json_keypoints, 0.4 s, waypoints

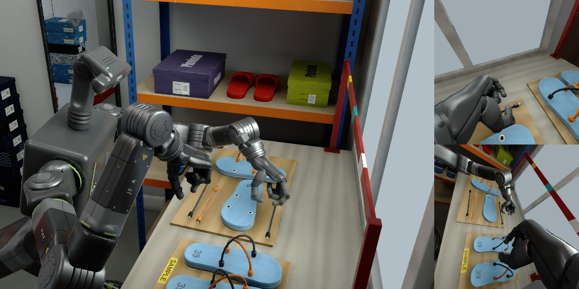R 428 -282 254, 0 1 -100, 67 74 0, 11, tips 15 29 124, 15 65 125, 6 44 74, -10 40 66, -21 39 60. L 622 -83 89, -11 -50 -86, -98 21 1, 11, tips 17 -28 106, 18 -65 107, 6 -44 75, -10 -40 66, -21 -39 60. Base. Camera 537 -1055 766, -5 89 -45, 100 8 3
{"right": {"points": [427.7, -282.7, 374.5, 417.3, -293.3, 254.4, 438.0, -270.5, 254.5], "thumb": [15.0, 28.6, 124.4], "index": [15.0, 64.8, 125.2], "middle": [6.4, 44.0, 74.5], "ring": [-10.0, 40.0, 65.9], "little": [-21.4, 38.8, 59.6]}, "left": {"points": [635.3, -23.2, 191.5, 606.5, -80.1, 88.7, 636.9, -86.7, 88.5], "thumb": [17.4, -28.4, 106.3], "index": [17.6, -65.4, 107.4], "middle": [6.1, -43.5, 74.6], "ring": [-9.9, -40.5, 66.3], "little": [-21.4, -39.2, 59.9]}, "base": [0.0, 0.0, 0.000]}

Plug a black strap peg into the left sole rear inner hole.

{"right": {"points": [427.4, -282.3, 375.2, 417.1, -292.8, 255.1, 437.7, -270.1, 255.3], "thumb": [14.9, 28.7, 124.3], "index": [14.6, 64.8, 125.1], "middle": [6.3, 44.0, 73.7], "ring": [-10.0, 40.0, 66.0], "little": [-20.9, 38.9, 59.0]}, "left": {"points": [644.7, -36.5, 139.7, 617.5, -94.6, 37.1, 648.5, -100.4, 37.0], "thumb": [17.6, -27.5, 106.2], "index": [17.5, -64.7, 107.4], "middle": [6.1, -44.4, 74.2], "ring": [-9.9, -40.6, 66.2], "little": [-20.9, -38.4, 59.4]}}
